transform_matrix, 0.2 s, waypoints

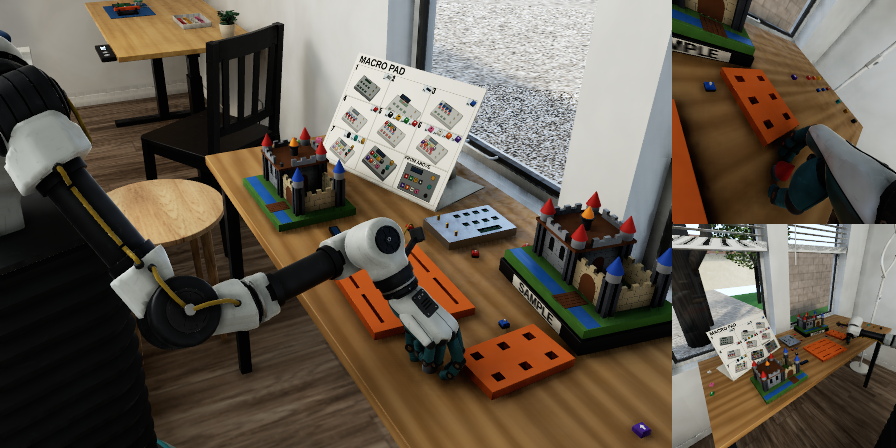R 427 -589 15, 0 0 -100, 16 -99 0, 42, tips 15 19 124, 24 75 125, 6 76 125, -10 40 66, -22 39 59. Base. Camera -240 -1040 728, 61 61 -50, 71 -71 0
matrix: 0.987 0.162 -0.003 0.427 0.162 -0.987 0.002 -0.589 -0.002 -0.002 -1.000 0.015; gripper: 0.042; thumb: 0.015 0.019 0.124; index: 0.024 0.075 0.125; middle: 0.006 0.076 0.125; ring: -0.010 0.040 0.066; little: -0.022 0.039 0.059
base: 0.000 0.000 0.000

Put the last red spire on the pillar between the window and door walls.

matrix: 0.986 0.165 -0.004 0.427 0.165 -0.986 0.000 -0.589 -0.004 -0.001 -1.000 0.016; gripper: 0.040; thumb: 0.015 0.021 0.124; index: 0.024 0.073 0.125; middle: 0.006 0.074 0.125; ring: -0.010 0.040 0.064; little: -0.021 0.039 0.059
base: 0.000 0.000 -0.001
